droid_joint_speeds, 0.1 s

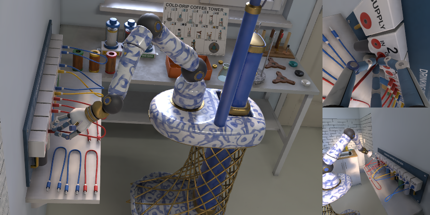R joints -17 42 34 101 -99 53 169, 610 287 194, 77 -11 -63, 31 -80 52, 6, tips 0 -9 146, 10 7 144, -10 5 148. Torso joints 563. Base. Camera 508 1519 1253, -17 -79 -59, -98 11 14

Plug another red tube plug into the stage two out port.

[0.00, 0.00, 0.00, 0.00, 0.00, 0.00, 0.00, 0.94, 0.000, 0.000, 0.000, 0.000, 0.000, 0.000, 0.000, 0.000, 0.000, 0.000, 0.000, 0.000, 0.00]
